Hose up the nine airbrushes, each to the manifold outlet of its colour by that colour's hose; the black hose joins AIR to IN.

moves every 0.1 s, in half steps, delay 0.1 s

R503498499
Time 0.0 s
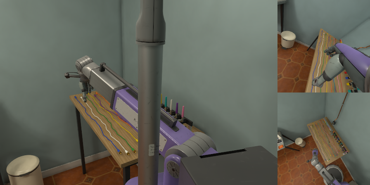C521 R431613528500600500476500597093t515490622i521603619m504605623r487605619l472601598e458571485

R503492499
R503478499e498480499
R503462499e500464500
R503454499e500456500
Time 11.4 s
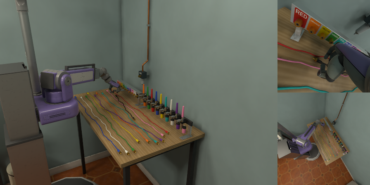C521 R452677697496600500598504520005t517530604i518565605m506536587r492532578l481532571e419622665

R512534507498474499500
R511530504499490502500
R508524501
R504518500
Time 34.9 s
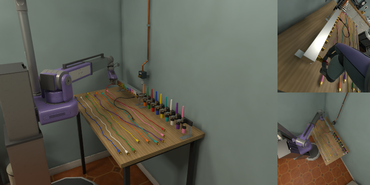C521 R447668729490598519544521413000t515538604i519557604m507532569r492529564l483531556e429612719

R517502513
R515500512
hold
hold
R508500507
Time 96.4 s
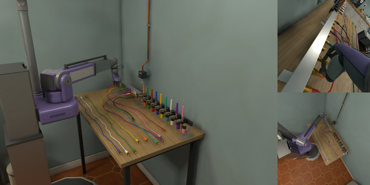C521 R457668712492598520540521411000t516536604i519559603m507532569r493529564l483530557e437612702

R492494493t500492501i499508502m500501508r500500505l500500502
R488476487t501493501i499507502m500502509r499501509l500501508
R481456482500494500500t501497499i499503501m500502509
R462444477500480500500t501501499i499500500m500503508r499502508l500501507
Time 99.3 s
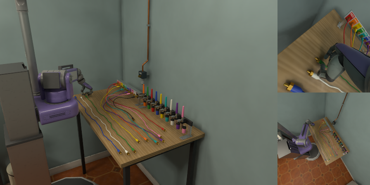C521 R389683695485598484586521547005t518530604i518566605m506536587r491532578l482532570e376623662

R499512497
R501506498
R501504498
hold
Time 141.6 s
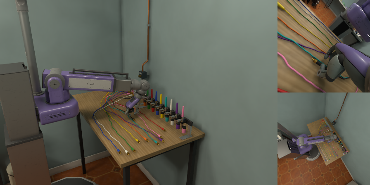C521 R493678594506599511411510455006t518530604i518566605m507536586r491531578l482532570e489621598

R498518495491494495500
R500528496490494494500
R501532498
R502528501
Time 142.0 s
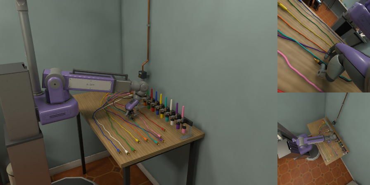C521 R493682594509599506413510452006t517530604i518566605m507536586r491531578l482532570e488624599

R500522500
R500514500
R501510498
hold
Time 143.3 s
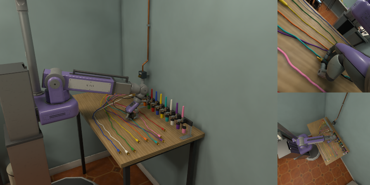C521 R493686594509599505413510452000t517534604i518562604m507536586r491531578l482532570e488628600

R501502496t500497500
R501502496i500496500
Ri500496500
Ri500496499
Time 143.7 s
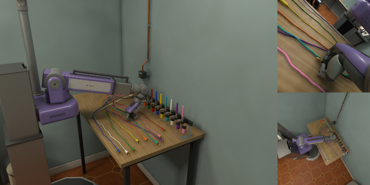C521 R494687593509599505413510452000t517532604i519558603m507536586r491531578l482532570e488628600

Ri501496499
Ri501496499
Ri501496499
Rt501507497i501494496m500500499r500500498l501500499
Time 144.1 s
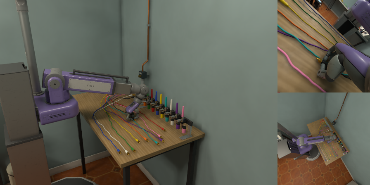C521 R494687593509599505413510452000t517531604i519556603m507536586r491531578l482532570e488628599

Rt502517492i503486490m500499496r500499496l501499497
Rt503525485i505479481m500498496l502499496
Rt503526483i506477478m500498496r500499496l502499496
Rm500498496r500499496l502500496
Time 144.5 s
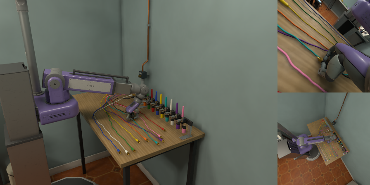C521 R494686593509599505413510452000t518535602i519556604m507535583r492531576l482531567e489628599

Ri506476477m500498496r500499496l501499496
Rm500499496r500499496l501499496
R499494497m500499496r500499496l501499496
R497472497t503523484m500499496r500499496
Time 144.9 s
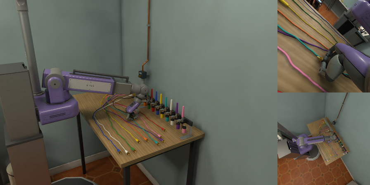C521 R494686593509599505413510452000t518537602i519557604m507533579r492529572l484530562e489628599

R494444500499496497500t503524483i506475476m500499496r500499496l500500498
R491410507501488492500t504524481m500499496r500499496
R488392519503476486500
R490386537503464482500t504524480m500500497r500500497l500501499
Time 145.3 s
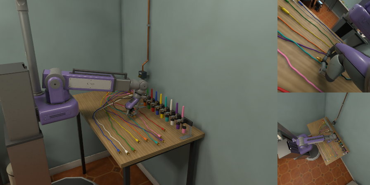C521 R493676593511599506415512449000t518537605i519556604m507532574r492528568l483530559e486619600

R492388553503456480500
R494394564505450481500
R496398571505444482500i506476477m500501498r500500497l501500500
R497404574504442484500
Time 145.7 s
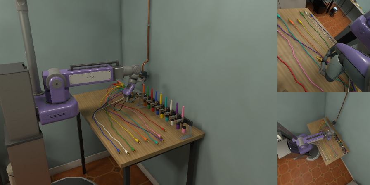C521 R492653603521597514435524428000t518537605i520556604m507532571r492528566l483531557e474599609

R499410581500440489500
R500416590497438492500
R501426599495440496500
R499440607492440499500
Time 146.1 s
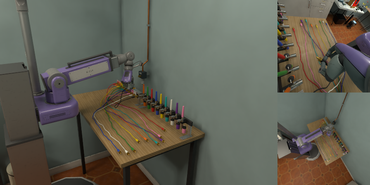C521 R491635620521595523472528408000t518537605i519556604m507533570r492528565l483531556e465585622

R500456616489442502500
R499474626486444503500
R498492628485450505500
R497512630486456508500
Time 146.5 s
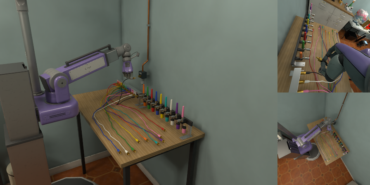C521 R490626643511597521510520403000t518537605i519556604m507533570r492528565l483531556e461578642

R503526626486462508500
R510536613488470508500
R517538594491478507500
R522534564494486504500
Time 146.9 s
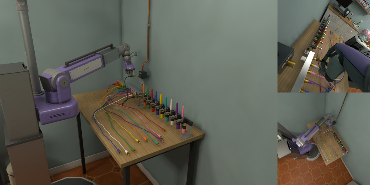C521 R490631669501599512536511407000t518537605i519556604m507533570r492528565l483531556e461582667

R523524535
hold
R504500500
hold
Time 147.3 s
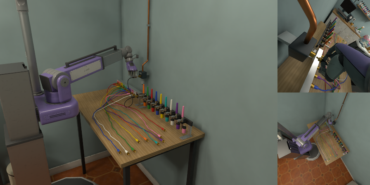C521 R494636678498600509541508409000t518537605i519556604m507533570r492528565l483531556e464587677

hold
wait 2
R500498496
R500498494
hold
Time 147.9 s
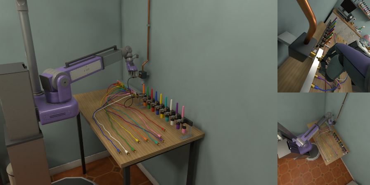C521 R494636678499600509541509409000t518537605i519556604m507533570r492528565l483531556e464586677

hold
hold
R501496498504496495500
R503496499506492490500t502524479r500501498
R503496499508490486500
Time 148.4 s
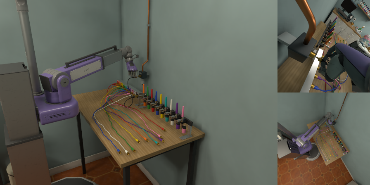C521 R494636678500600510542509410000t518537605i519556604m507533570r492528565l483531556e464586676

R503498499507490488500
R504498500504494491500
R506498500
R507498503
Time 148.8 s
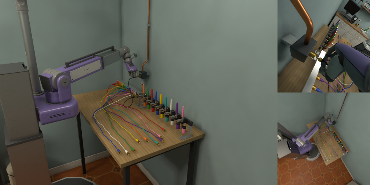C521 R495636678507599514548509413000t518537605i519556604m507533570r493529564l483531556e460587674

R507498503
R508498501
R508498501
hold
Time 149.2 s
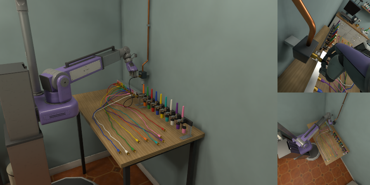C521 R496636679508599514548509413000t517537605i519556604m507533570r493529564l483531556e461587675

hold
hold
hold
hold
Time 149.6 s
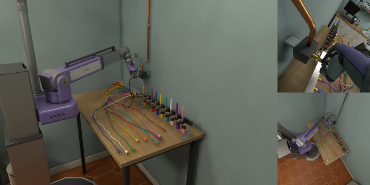C521 R496636679508599514548509413000t516538605i519556604m507533570r493529564l483531556e461587675

R499498497
R493498495
R490498494
R488498491
R492498493
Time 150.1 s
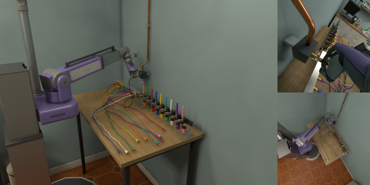C521 R496636679508599514548509413000t516537605i519556604m507533570r493529564l483531556e460587674

R496498494
hold
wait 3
R503500497
R507500498
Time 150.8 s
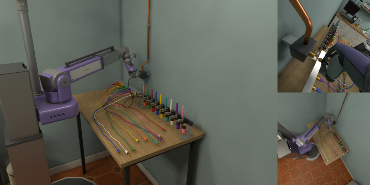C521 R494636678508599514548509413000t517537605i519556604m507533570r493529564l483531556e459587673

R508500501
R508498501
R508498501
R508498501t505524478
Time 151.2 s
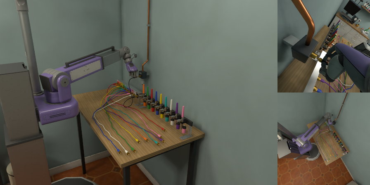C521 R496636679507599514548509413000t517537605i519556604m507533570r493529564l483531556e460587674

R506498500
R507498503
hold
hold
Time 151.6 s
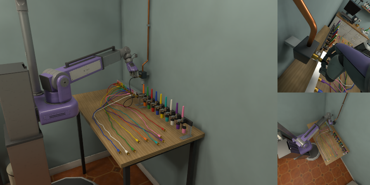C521 R497636679507599514548509413000t517537605i519556604m507533570r493529564l483531556e462587675

hold
R504498500
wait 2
R509498504
R516498508
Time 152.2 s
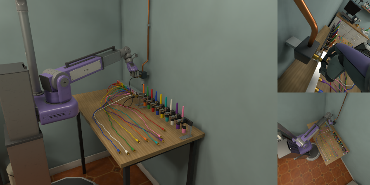C521 R497636680508599514548509413000t517537605i519556604m507533570r493529564l483531556e462587675

R521496512
R522498515
R524500516
R526502516
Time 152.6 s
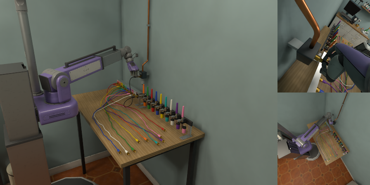C521 R498635681508599514548509413000t515538605i519556604m507533570r493529564l483531556e464587676

hold
R517500513
hold
hold
hold
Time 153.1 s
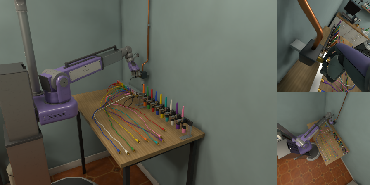C521 R500635681508599514548509412000t513539604i519557604m507533570r493529564l483531556e465587677

R510500506
R504500501
R499500497
R494498493499498502500
hold
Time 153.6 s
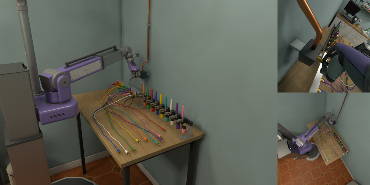C521 R499635681508599515548509413000t515538605i519557604m507533570r493529564l483531556e464587677

R498498495
R498498495
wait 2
Rt503514491i503486490r500500499
R499498497t499500500i500501500r500500499l501500500
Rt500499500r499500500l499500500
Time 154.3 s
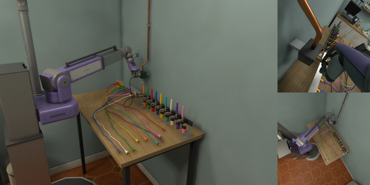C521 R499635681507599514549509413000t516538605i519556604m507533570r493529564l483531556e464587676

R501500498r499500500l499500500
R500500496t501499499i500501500r500500499l500500501
R498500495t501498499r501500500l501500500
R496498494t500494501i499505501m500500501r500500501l501500501
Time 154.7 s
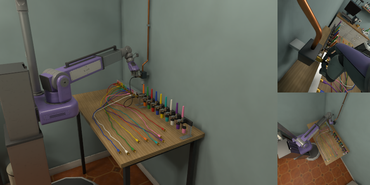C521 R499635681507599514548509413000t516536605i519559604m507533570r492529564l483531556e464587676

R492494493t500491500i498509501m500501508r499501506l500499505
R489478485t501494500m500502509l500501509
R487464472500502500500t501499499i499503500m500502509l500501506
R488460442502508501500m500501504r500502507l500502509
